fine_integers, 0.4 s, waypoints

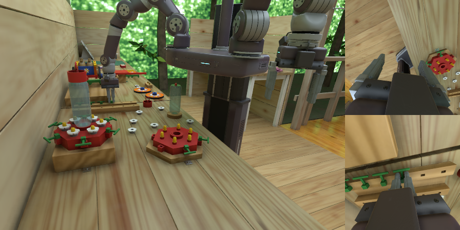R 294 -471 39, 3 8 -100, -92 40 1, 13. L 236 423 267, 1 1 -100, 57 -82 0, 94. Base. Camera 819 589 405, -64 -67 -37, -73 68 4
29420,-47123,3902,-16836,25732,802,1273,23594,42257,26685,-29947,-9403,-157,9400,0,0,0

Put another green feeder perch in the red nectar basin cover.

29385,-47171,6359,-16834,25726,781,0,23600,42248,26687,-29952,-9405,-149,9400,-19,6,0
